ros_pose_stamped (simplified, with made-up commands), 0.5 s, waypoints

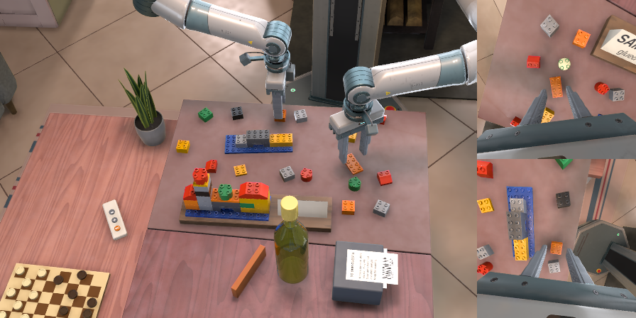R 473 -54 47, 0 0 -100, -98 -19 0, 50. L 580 186 49, 0 0 -100, 69 -72 0, 50. Base. Camera 1542 347 1323, -54 -28 -80, -35 93 -10
right_pose: {position: {x: 0.4729, y: -0.0541, z: 0.0468}, orientation: {x: 0.772, y: -0.636, z: 0.001, w: 0.002}}
right_gripper: {position: 0.0505}
left_pose: {position: {x: 0.5802, y: 0.1857, z: 0.0491}, orientation: {x: 0.928, y: 0.371, z: -0.001, w: 0.001}}
left_gripper: {position: 0.0498}
base: {forward: 0.0000, left: 0.0000, turn_left: 0.000}

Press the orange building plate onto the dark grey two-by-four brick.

right_pose: {position: {x: 0.4729, y: -0.0538, z: 0.0200}, orientation: {x: 0.772, y: -0.635, z: 0.001, w: 0.002}}
left_pose: {position: {x: 0.5803, y: 0.1855, z: 0.0491}, orientation: {x: 0.928, y: 0.372, z: -0.001, w: 0.001}}
